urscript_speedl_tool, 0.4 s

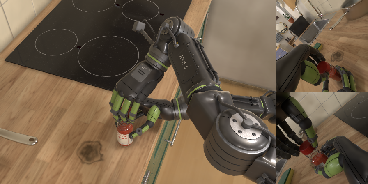R -28 684 487, -71 23 -67, -68 1 73, 36, tips 15 19 124, 21 70 125, 4 70 125, -13 69 122, -28 88 110. L -26 617 492, -15 98 -15, 73 21 65, 31, tips 16 -23 124, 21 -69 126, 4 -70 125, -12 -63 122, -28 -65 109. Camera 737, 1 74 67, 100 -1 0

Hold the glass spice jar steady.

speedl(in_tool([0.000, 0.000, 0.000, 0.00, 0.00, 0.00]), a=5) # right
rq_move(198) # right
set_thumb([0.000, 0.000, 0.000]) # right
set_index([0.000, 0.000, 0.000]) # right
set_middle([0.000, 0.000, 0.000]) # right
set_ring([0.000, 0.000, 0.000]) # right
set_little([0.000, 0.000, 0.000]) # right
speedl(in_tool([0.002, -0.017, 0.018, -0.18, 0.01, 0.00]), a=5) # left
rq_move(212) # left
set_thumb([0.000, 0.000, 0.000]) # left
set_index([0.000, 0.000, 0.000]) # left
set_middle([0.000, 0.000, 0.000]) # left
set_ring([0.000, 0.000, 0.000]) # left
set_little([0.000, 0.000, 0.000]) # left
